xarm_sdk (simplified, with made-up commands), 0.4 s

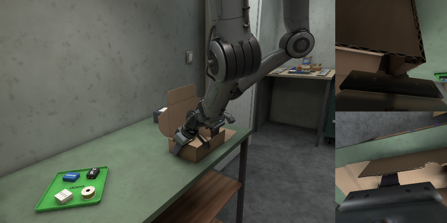R 245 -134 24, 1 0 -100, 1 100 0, 0. L 329 42 24, 54 -1 -84, 1 100 0, 13. Base. Camera -206 640 483, 66 -68 -32, -73 -68 -6
right.set_servo_cartesian([245.3, -134.3, 23.7, -180.0, 0.3, 179.4])
right.set_gripper_position(0)
left.set_servo_cartesian([329.5, 41.9, 24.1, -179.9, 32.6, 179.3])
left.set_gripper_position(121)
base.move(0.0, 0.0, 0.0)

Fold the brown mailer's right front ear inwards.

right.set_servo_cartesian([256.1, -136.9, 43.7, -180.1, 2.0, 179.4])
right.set_gripper_position(33)
left.set_servo_cartesian([327.5, 45.4, 14.0, -180.5, 33.5, 179.0])
left.set_gripper_position(87)
